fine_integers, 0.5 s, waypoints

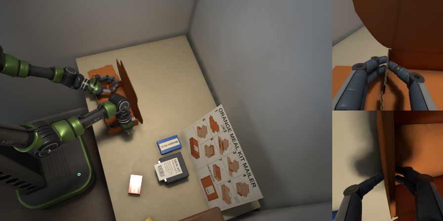R 510 -127 810, 8 20 -98, -1 98 20, 20, tips 0 -15 141, 12 23 145, -12 22 145. L 535 107 836, 93 -1 -36, -2 -100 -1, 0, tips 0 6 144, 12 -7 146, -12 -7 146. Base. Camera 385 -585 2106, 24 33 -91, 91 -41 10
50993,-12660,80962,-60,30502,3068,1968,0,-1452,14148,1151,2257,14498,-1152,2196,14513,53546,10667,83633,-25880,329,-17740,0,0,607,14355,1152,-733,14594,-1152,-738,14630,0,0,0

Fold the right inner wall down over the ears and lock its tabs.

50905,-12662,80117,-79,30569,3028,0,0,1107,12806,1152,-301,13559,-1152,-364,13576,53383,10706,83128,-25640,368,-18094,0,0,-2100,12533,1152,1647,13285,-1152,1752,13254,4,-2,1
